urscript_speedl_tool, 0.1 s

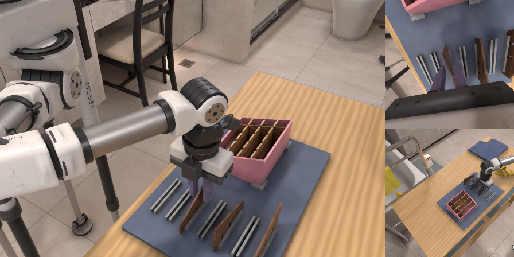R 16 575 484, 0 100 0, 85 0 -53, 20. Camera 640, 0 64 76, 100 0 0

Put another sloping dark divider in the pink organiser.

speedl(in_tool([0.000, 0.000, 0.000, 0.00, 0.00, 0.00]), a=5)
rq_move(209)
